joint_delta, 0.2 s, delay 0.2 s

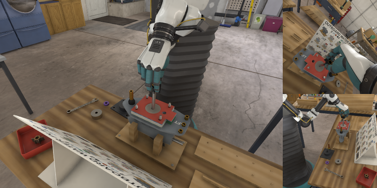R joints 25 5 104 -18 -98 31, 508 -324 286, 0 0 -100, 77 -64 0, 15, tips 16 30 125, 24 58 125, 6 61 126, -10 41 64, -21 39 58. Torso joints 450. Base. Camera 891 -458 562, -77 18 -61, 21 98 1

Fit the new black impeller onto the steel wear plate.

R464496475498557521498t500502500m500498499r500500500l500500500 B500500500
